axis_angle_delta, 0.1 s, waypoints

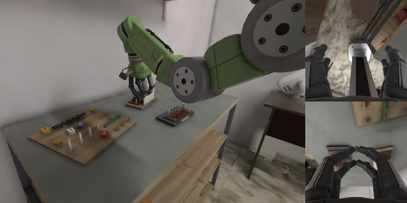R 319 -527 129, -13 -26 -96, 88 -48 1, 7, tips 18 -10 147, 18 13 147, -18 6 145, -18 -6 146. L 452 79 190, 0 0 -100, 0 -100 0, 126, tips 18 74 147, 18 -74 147, -18 -74 147, -18 74 147. Base. Camera 190 102 357, 13 -92 -37, -99 -16 6

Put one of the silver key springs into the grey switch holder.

right position: -11.2 -5.7 -0.2; rotation: 0.09 0.19 0.98 3.2; gripper: 0.0; thumb: 0.0 0.6 -0.3; index: 0.0 -0.8 -0.3; middle: 0.0 -0.4 -0.1; ring: 0.0 0.5 -0.2
left position: 0.0 0.0 0.0; rotation: -0.14 -0.99 -0.07 0.1
base: 0.0 0.0 0.1
